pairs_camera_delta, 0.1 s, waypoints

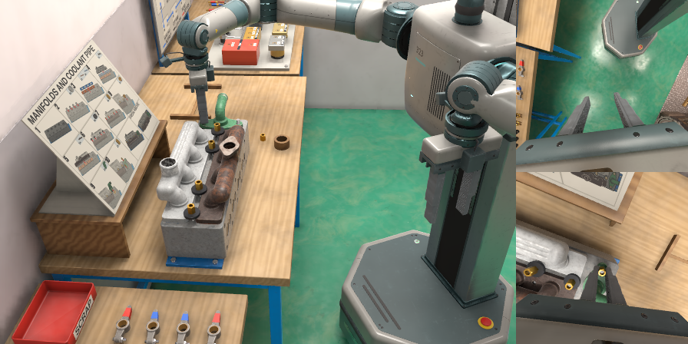R -161 -164 1607, 5 80 60, -11 -59 80, 16. L 355 72 1012, 4 80 60, 95 -22 23, 58. Base. Camera 970, -4 -80 -60

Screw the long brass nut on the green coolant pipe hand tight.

R: position x=-2 y=+0 z=-1 rotation rx=+1.2 ry=+19.2 rz=+15.2 grip=-16 | L: position x=-1 y=+1 z=+0 rotation rx=+0.1 ry=+0.2 rz=-0.3 | base forward=+1 left=+0 turn_left=+0.0
